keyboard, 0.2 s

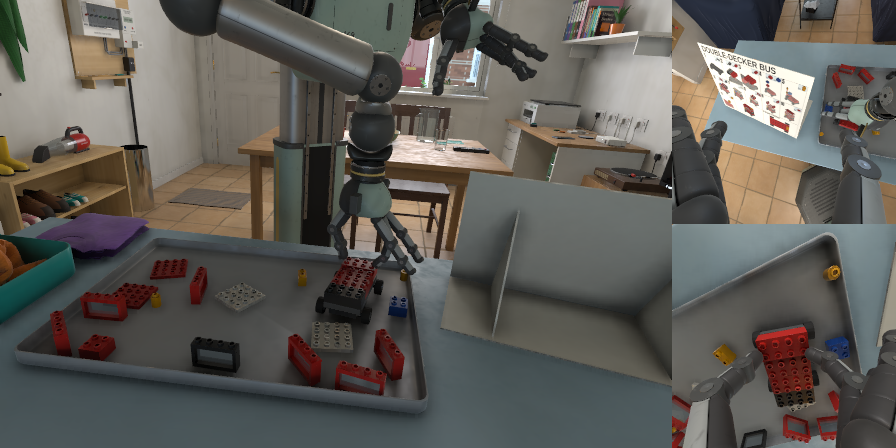R 65 331 660, 0 100 0, 91 0 -41, 49, tips 0 -34 145, 23 103 129, 0 32 147, -23 100 131. L 256 16 748, 19 77 -61, -98 22 -3, 126, tips 0 76 145, 23 -103 129, 0 -74 147, -23 -103 129. Base. Camera 410, 2 38 92, 100 -6 0

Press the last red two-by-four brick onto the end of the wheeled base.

R> x10 thumb 0 1 0 middle 0 -1 0
